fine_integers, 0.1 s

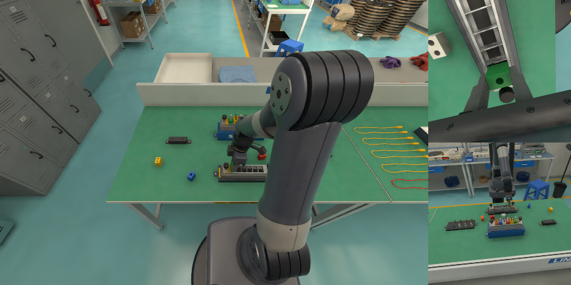R 386 65 86, -8 11 -99, -100 0 8, 33. Base. Head 0 52. Camera 16 154 713, 62 0 -78, 0 -100 0
38608,6549,8559,-21956,22070,2118,3319,0,0,0,11,9002

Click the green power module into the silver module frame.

38655,6504,8520,-22004,22128,2026,0,11,10,0,15,8996
